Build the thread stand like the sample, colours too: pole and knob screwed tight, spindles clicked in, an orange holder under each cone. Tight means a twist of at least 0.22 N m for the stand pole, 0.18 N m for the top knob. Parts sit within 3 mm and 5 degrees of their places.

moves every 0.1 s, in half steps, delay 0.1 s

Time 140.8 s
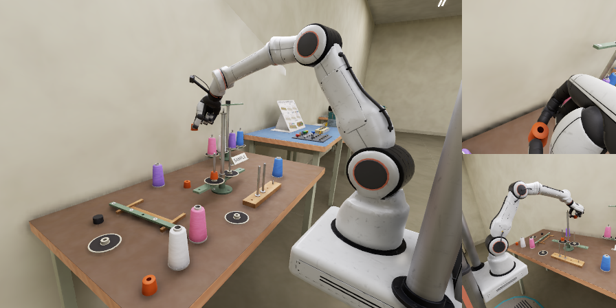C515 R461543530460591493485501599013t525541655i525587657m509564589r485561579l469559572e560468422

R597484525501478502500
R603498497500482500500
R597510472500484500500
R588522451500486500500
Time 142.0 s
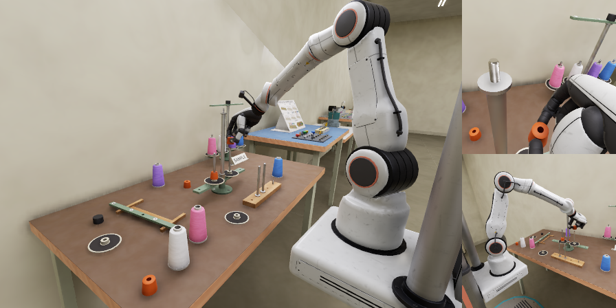C515 R500558516461591486468501595013t525542655i525588657m509564589r485561579l469559572e578458409

hold
hold
R499498496
R499500496
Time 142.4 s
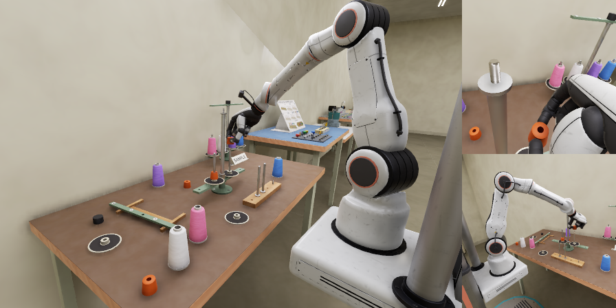C515 R500558516461591486468501595013t525542655i525588657m509564589r485561579l469559572e578458409

hold
hold
hold
R501506497501500502500
R502516496
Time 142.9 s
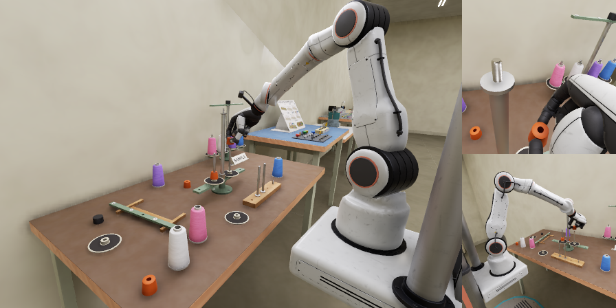C515 R500558516461591486468501595013t525542655i525588657m509564589r485561579l469559572e578458409

R502520496
R502518499
R501522497t500509497
R502528499
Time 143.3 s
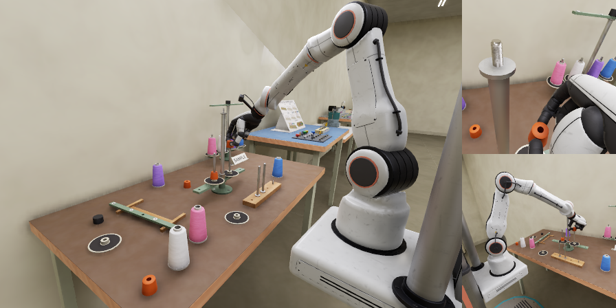C515 R500563515461591486468501595013t525542655i525588657m509564589r485561579l469559572e577459411

R502544499
R502562499
R502574499
R502574499
